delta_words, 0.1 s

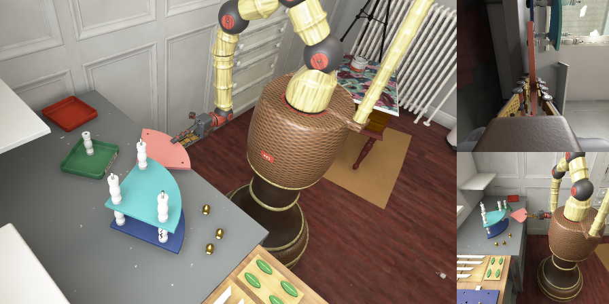R -85 844 877, -66 0 -75, 1 -100 -1, 12. Base. Camera 1628, 10 70 71, 99 -14 0

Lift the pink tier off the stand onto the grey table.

R down 1 near 1 tipaway 0 close 12
